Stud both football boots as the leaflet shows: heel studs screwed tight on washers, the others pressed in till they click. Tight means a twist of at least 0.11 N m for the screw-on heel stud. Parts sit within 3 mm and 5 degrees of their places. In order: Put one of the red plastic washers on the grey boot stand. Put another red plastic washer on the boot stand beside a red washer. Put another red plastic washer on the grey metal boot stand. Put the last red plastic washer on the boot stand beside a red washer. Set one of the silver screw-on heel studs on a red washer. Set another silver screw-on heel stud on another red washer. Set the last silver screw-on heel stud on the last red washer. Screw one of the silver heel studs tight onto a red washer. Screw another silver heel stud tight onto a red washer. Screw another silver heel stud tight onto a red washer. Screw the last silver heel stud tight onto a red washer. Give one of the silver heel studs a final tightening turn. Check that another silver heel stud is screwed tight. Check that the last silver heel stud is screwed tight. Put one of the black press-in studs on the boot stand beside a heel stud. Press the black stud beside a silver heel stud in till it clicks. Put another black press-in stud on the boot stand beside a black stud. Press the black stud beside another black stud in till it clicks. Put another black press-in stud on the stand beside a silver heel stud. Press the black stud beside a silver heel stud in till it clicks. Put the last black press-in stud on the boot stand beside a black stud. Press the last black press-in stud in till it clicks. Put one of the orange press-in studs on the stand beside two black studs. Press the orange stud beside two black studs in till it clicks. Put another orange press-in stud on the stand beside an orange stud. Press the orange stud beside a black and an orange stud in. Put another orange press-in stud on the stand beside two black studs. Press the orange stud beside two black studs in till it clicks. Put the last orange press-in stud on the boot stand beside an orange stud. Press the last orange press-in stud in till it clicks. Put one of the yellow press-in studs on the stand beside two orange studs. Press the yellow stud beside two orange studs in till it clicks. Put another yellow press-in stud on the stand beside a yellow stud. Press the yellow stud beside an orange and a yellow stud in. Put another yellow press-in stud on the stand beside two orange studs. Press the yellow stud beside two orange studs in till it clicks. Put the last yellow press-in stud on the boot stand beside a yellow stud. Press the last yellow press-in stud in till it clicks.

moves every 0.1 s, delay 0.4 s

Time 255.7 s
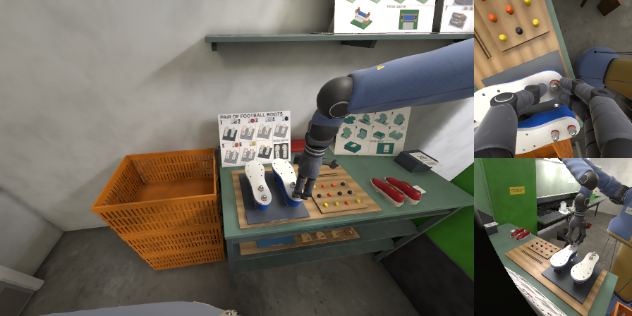C539 R559620349500600500481500402020t500478677i515520678m485520678e644488298

R498499498500451500500e497494498
R498500498500450500500
R498499499500450500500e496493498
R498498499500450500500
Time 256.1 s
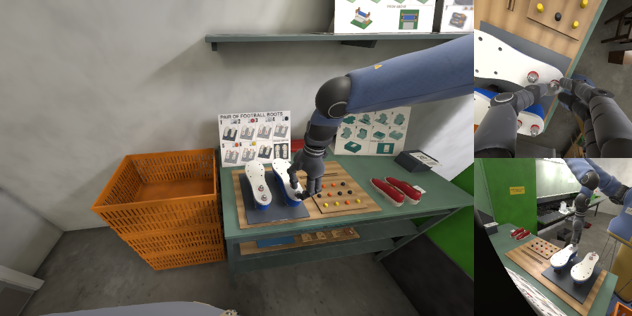C539 R559620349500600500551500414020t500478677i515520678m485520678e641485297

R498498498500451500500
R499500497500451500500e497494497
R499501498500451500500
R499501499500451500500e496494499
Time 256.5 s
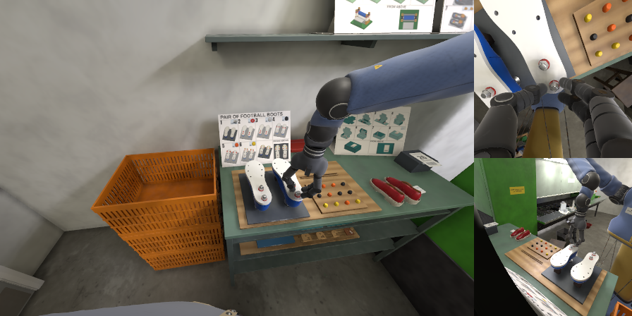C539 R559620349500600500596500471020t500478677i515520678m485520678e639481297

R499504499500451500500
R499505499500451500500t500503500i500499501m500498500
R500504499500465500500t500506500i500496501m500495500e497499501
R499501499500485500500i500495500m500495500
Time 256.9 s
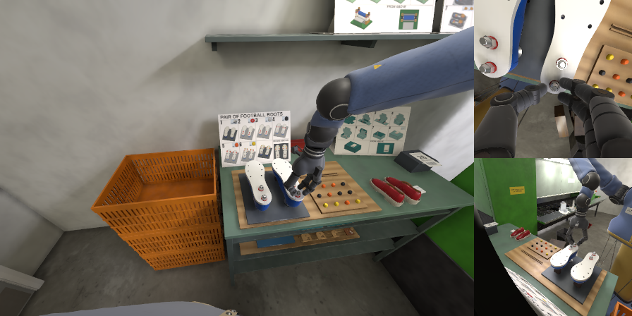C539 R559621348500600500590500543020t500478677i515520678m485520678e637478296

R498498499500503500500t500506500i500494500m500495500
R499498500500513500500t500501500i500494500m500499500
R499499500500526500500i500494499
R498499500500539500500t500500499i500494499e505508502
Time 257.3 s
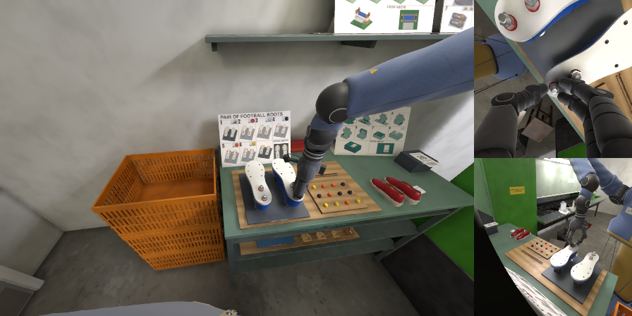C539 R559623348500600500546500589016t500481677i515519679m485519678e635476296

R498499500500546500500t500505498i500498499m500497499
R498499500500548499500t500510497i500495498m500493498
R499500500500548499500t500514494i500492496m500490496e506510503
R499500500500548500500t500514494i500490496m500490496
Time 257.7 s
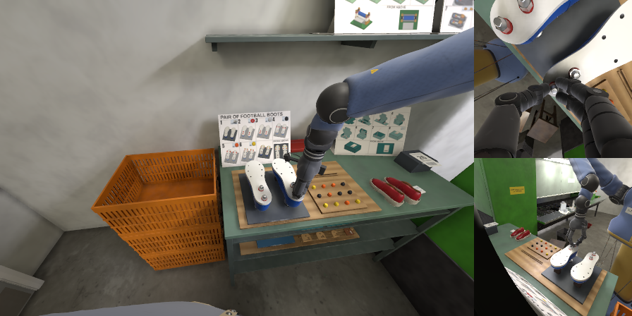C539 R559623348500600500560500580009t500483677i515513679m485516679e636477296

R499500500500548500500e507510502
R500501500500548500500i500492497
R500500500500549499500e506510502
R500500499500550499500
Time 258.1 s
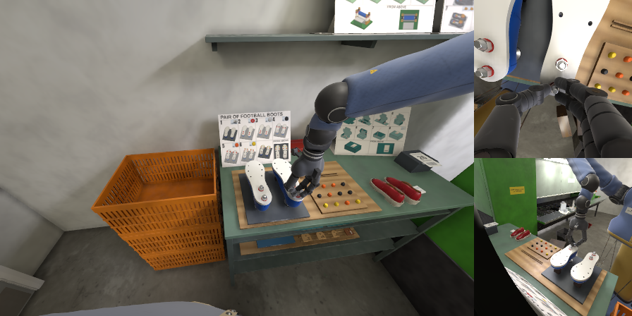C539 R558623348500600500597500522005t500485677i515511678m485514678e638480297

R499501499500550500500e506510502
R500500499500549500500
R500500499500550500500
R499501498500550500500e506511502
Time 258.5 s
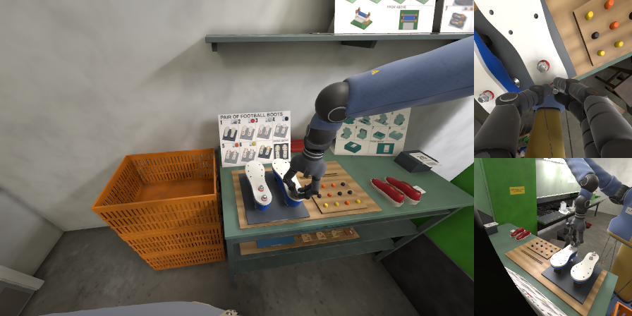C539 R559623349500600500588500452003t500486676i515509677m485513677e640484298

R499500498499549500500
R499500498499548500500
R499501498500548500500e506510501
R499500498500548500500
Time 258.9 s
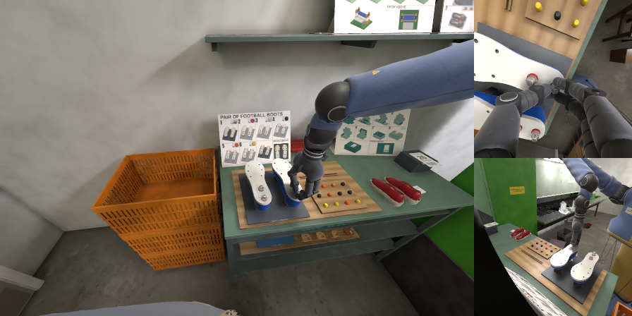C539 R559623349500600500532500405002t500486676i515509677m485513677e643488298

R498500498500548500500
R498501498500547500500e505510501
R498500498500547500500
R497500499500548500500e505509501
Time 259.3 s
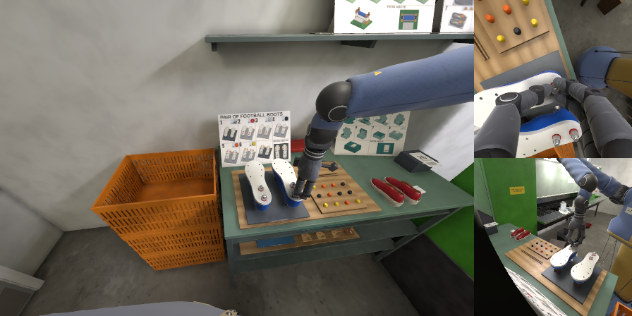C539 R560623349500600500462500408002t500486676i515509677m485513677e645491299

R498500499500548500500
R498500499500548500500e505510501
R497500499500548500500
R497500499500548500500e506509500
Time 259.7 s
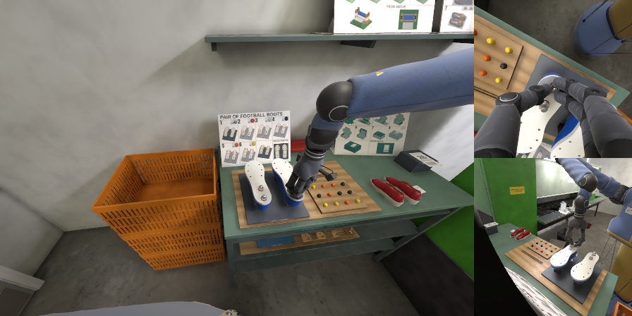C539 R560623349500600500411500455002t500486676i515509677m485513677e647494299

R497500500500547500500
R497500500500548500500t500513495i500495498e505509501
R497500500501548500500
R498500500501548500500e505508500
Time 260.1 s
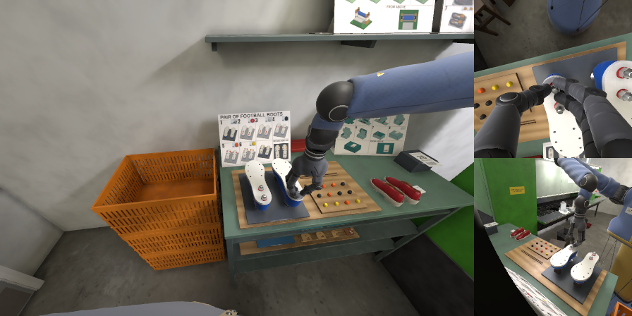C539 R560623348500600500403500525002t500486676i515509677m485513677e648498300

R498500501500546500500t500511495i500497499m500494498
R498500501500532500500
Rt500507497i500501500m500497499
R499502501501503500500t500504499i500503501m500498500
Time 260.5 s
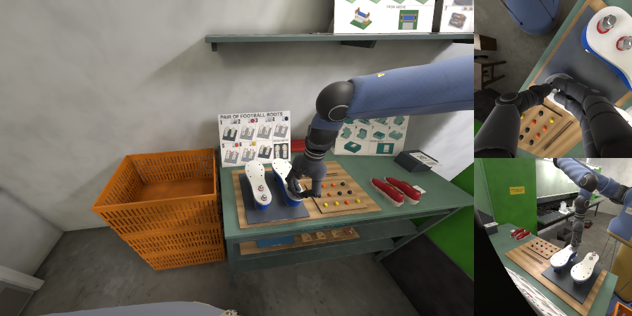C539 R560623348500600500443500582002t500486676i515508677m485513677e649501300

hold
hold
hold
Rt500503499i500505502m500499500
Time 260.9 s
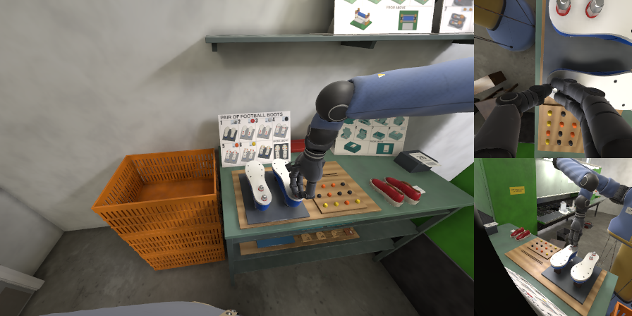C539 R559623348500600500485500599000t500487676i515505676m485513677e650502301

Rt500497500i500510502m500504500
Rt500493500i500515502m500507500
Rt500492501i500516503m500508501
Rt500493501i500518504m500507501
Rt500497500i500518505m500503500
Ri500505501m500501500
Ri500499500
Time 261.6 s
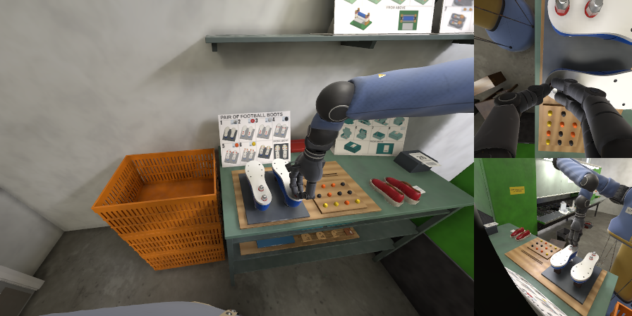C539 R559623348500600500486500599005t500483676i515506674m485515677e651503301

R498497499
R498497499500499500500
R498497499500496500500
R499496499500493500500t500498500i500501500m500501500
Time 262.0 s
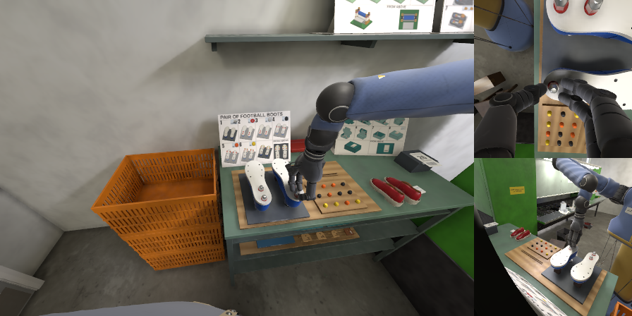C539 R559624348500600500486500599023t500477677i515524679m485521678e650503300

R499489499500488500500e498491495
R499481499500484500500t500499500
R498479500500486500500m500501500
R498481499500490500500
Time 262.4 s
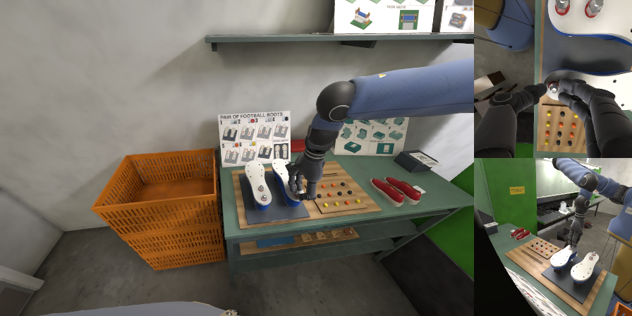C539 R559623348500600500483500599021t500478676i515521678m485521678e651503300

R499487500500495499500e498490495
R499493500e496488496
R498498500499499500500e498492497
hold
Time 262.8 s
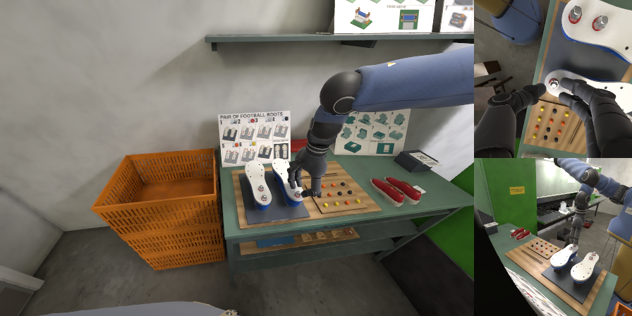C539 R559617348499600500464500593024t500476676i515522678m485522678e650497298

R499499499500500500500
hold
hold
Rt500493503i500507502m500507502
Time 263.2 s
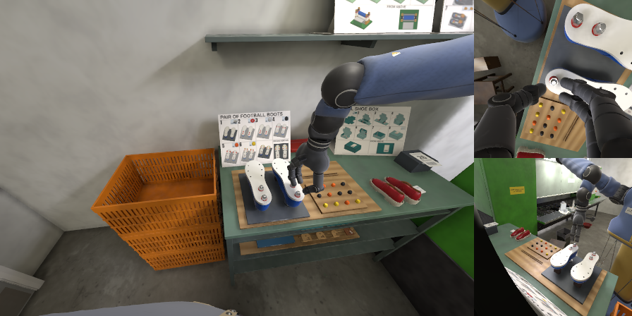C539 R559613348500600500460500591024t500476676i515522678m485523678e648492296

Rt500478506i500527506m500527506
Rt500451505i500544504m500550504
Rt500445499i500557498m500556499
Rt500453494i500541495
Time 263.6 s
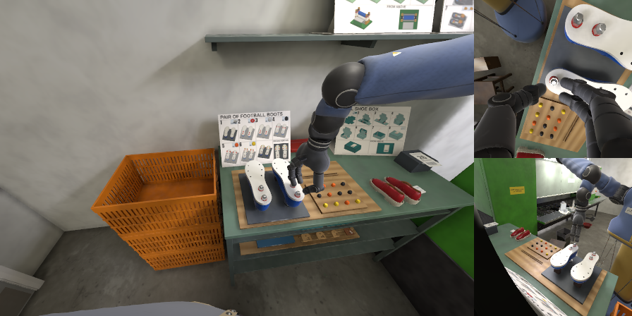C539 R559613348500600500460500591024t500476676i515523678m485523678e648492296

Rt500475494i500528494m500524494
Rt500488497
Rt500496499m500506498
Rt500501499i500498499m500499499
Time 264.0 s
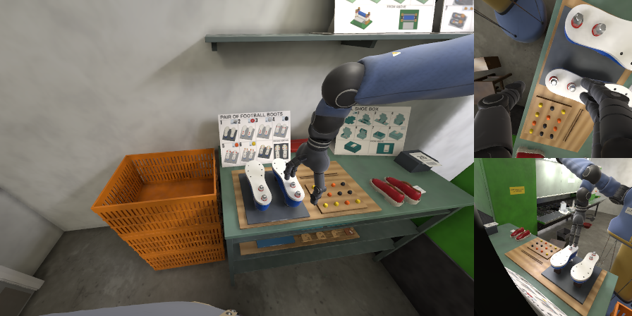C539 R559613348500600500460500591125t500426682i515572683m485574683e648492296

R498497499500499500500t500511500i500488500m500489500
R496494499500497500500t500512499i500488500m500488500
R495493499500495500500t500511500i500488500m500489500
R493494499500493500500t500508500i500489500m500489500
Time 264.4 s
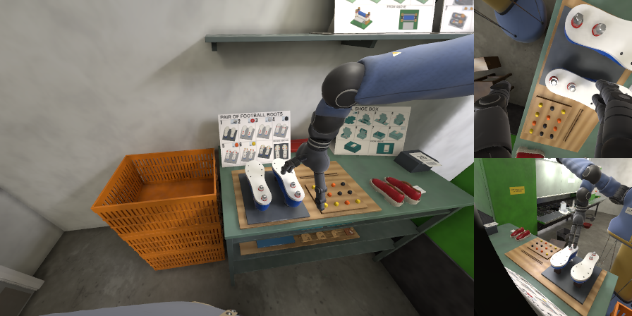C539 R559613348500600500460500591152t500408677i515590678m485590678e648492296

R490496499500490500500t500507500i500488500m500489500
R488497499500487500500t500506500i500488500m500489500
R487498499500484500500t500506500i500488500m500489500
R485498498500480500500t500507500i500488500m500489500e491496506
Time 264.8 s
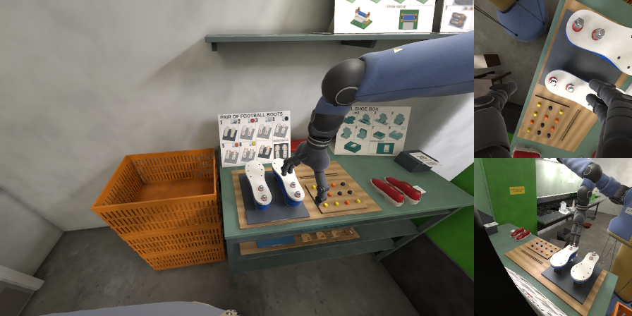C539 R558611348500600500455500589132t500421677i515576678m485576678e648491296

R484499498500478500500t500508500i500488500m500489500e489495507
R484499498500477500500t500509500i500488500m500489500e489497508
R484499499500477500500t500509499i500488496m500488499e490497507
R483499498501476500500t500509500i500488491m500488495
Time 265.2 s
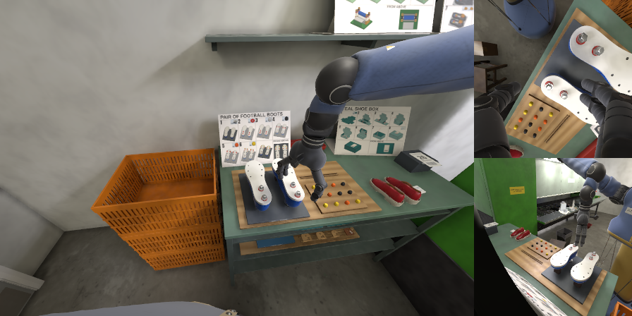C539 R554611347499600500437500578111t500429677i515561678m485563678e645490298

R484500498501475500500t500509500i500487485m500488489
R485500498500475500500t500510500i500488486m500487483
R485500499500475500500t500510498i500489490m500489486
R484501499500476500500t500511492i500490496m500490492e489496507
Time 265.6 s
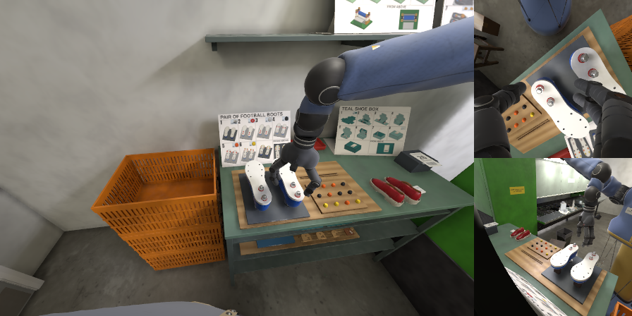C539 R547611347500600500414500551086t500439677i515546676m485549678e640487301

R484501498500476500500t500512487i500491499m500490498e488495507
R484501498500475500500t500512484i500489500m500488500e489497507
R485501498500475500500t500511489i500495500m500490500e490499507
R485502498500476500500t500509494i500495500m500495500e490500507
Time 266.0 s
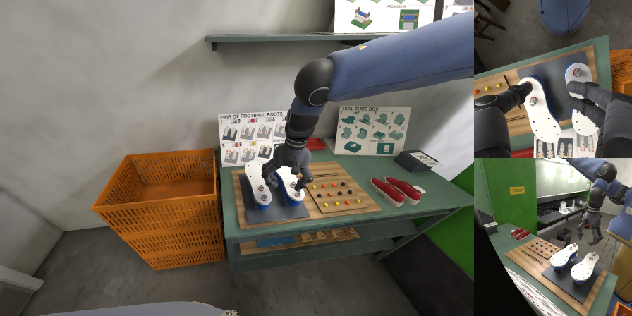C539 R541611346500600500401500516058t500451676i515531661m485533661e635486304

R484503498500476500500t500507499m500497500e489500508
R484504498500475500500t500506500e489500508
R484504498500475500500t500505500e489500508
R485505498500476500500t500507500e489501508
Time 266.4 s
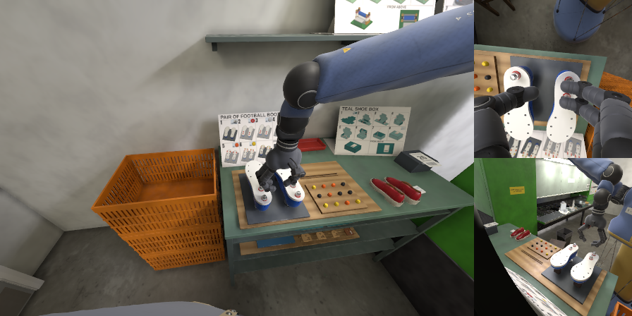C539 R535612346500600500402500479032t500466659i515521660m485521660e629484308

R487507499500478500500t500506500e491503508
R489509499500481500500t500501500m500499500e493505508
R492509499500485500500t500502498i500497499m500497499e496505507
R494508499500489500500t500502500i500500499m500500499e497505506
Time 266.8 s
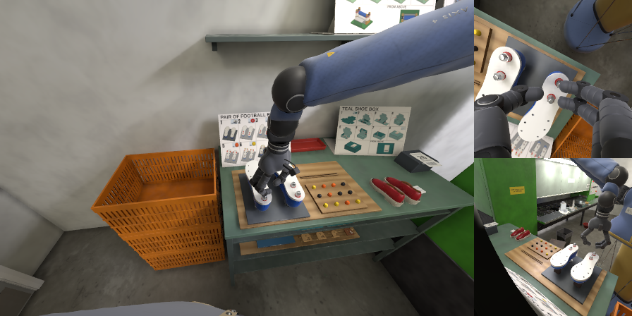C539 R529614345500600500416500445023t500474659i515519660m485519660e623483311

R496507499500492500500i500501500m500501500e500504504
R498506499500495500500i500501500
R499503499
hold
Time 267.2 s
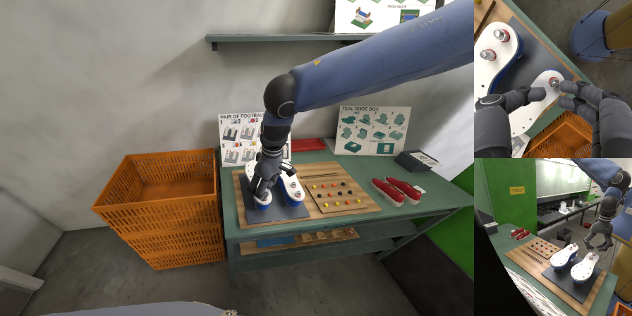C539 R525618345500600500434500425018t500478658i515518660m485518660e618484315

hold
hold
R498499499500499500500
hold
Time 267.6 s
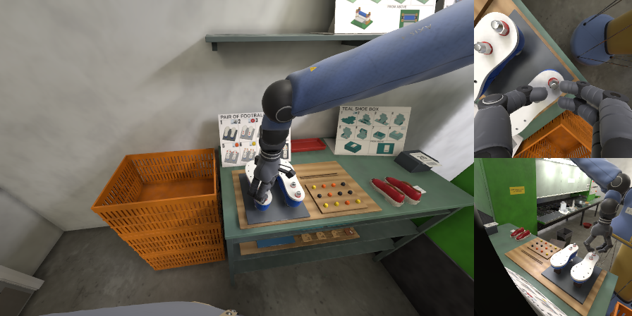C539 R525621345500600499438500421017t500480659i515519660m485519660e617485316

hold
hold
R499499500
hold
hold
R499499499
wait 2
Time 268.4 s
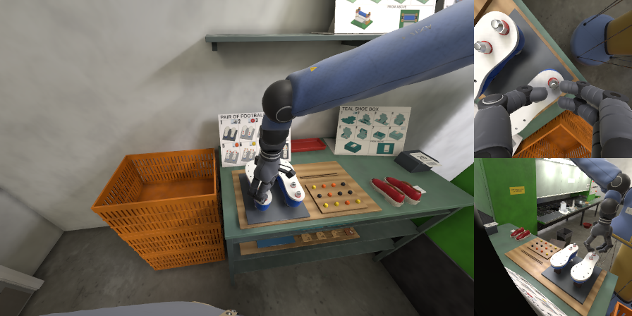C539 R525621345500600499439500421017t500480659i515519660m485519660e618485316

R499507499501501500500
R498514499
R498514499500501500500
R498509500t500505499i500496500m500496500
R499504500500501500500i500495500m500495500
R499502499t500505500m500495500
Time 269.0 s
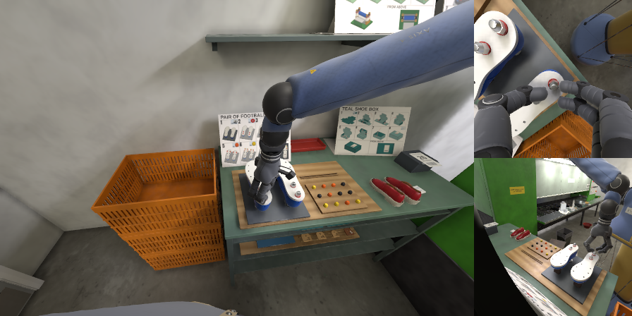C539 R525623345500600500438500421017t500480659i515519660m485519660e618486317

Rt500503500i500501500m500495500
Rt500499500m500495500
Rm500495500
R499500499500501500500m500495500
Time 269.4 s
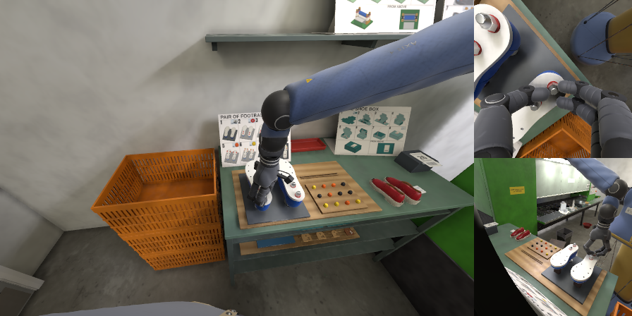C539 R525627345500600500437500422011t500483658i515517660m485516660e618489319

R499499499500508500500t500502499i500498499m500499499
R499499500500514500500t500504498i500497499m500499499
R499499500500517500500t500505498i500496499m500499499e502503500
R499499500500518500500m500499499
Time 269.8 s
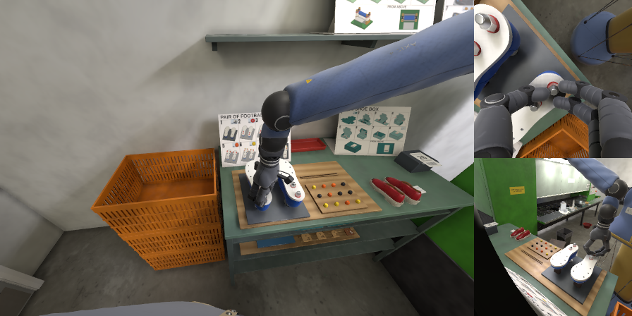C539 R525627345500600500437500422009t500482659i515518660m485510660e618489319

R499499500500519500500t500505498m500498499
R500499500500519500500i500495498
R500500499500518499500t500506497m500498499
R500500499500518499500i500494497m500498499e502503501
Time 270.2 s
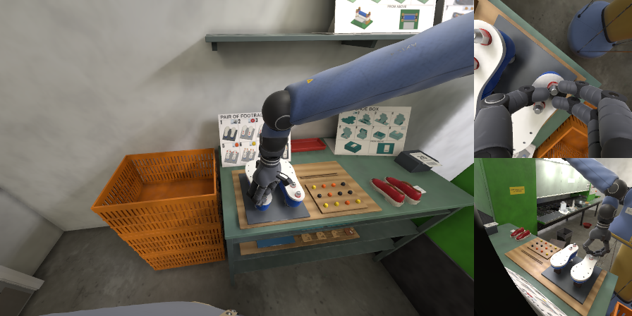C539 R525627345500600500423500436007t500483659i515517660m485509659e618490319

R499500499500518500500t500507496i500493497m500498499
R500500499500518500500m500498499
R500500499500518500500t500508496i500492497
R499500500500519500500
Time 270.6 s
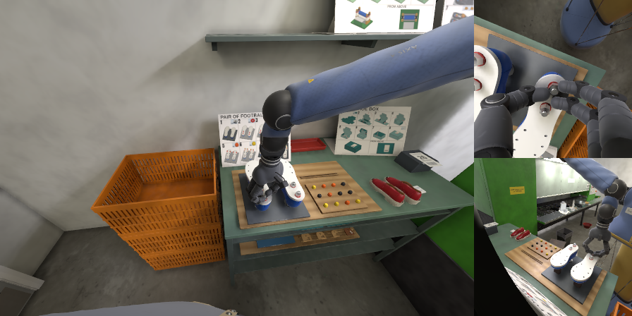C539 R526627345500600500408500460006t500484659i515517660m485507658e619492319

R499500500500519499500t500508495i500491496m500498499e502503501
R499500500500518499500t500509495
R499500501501518500500i500490496
R499500501501517500500t500509495
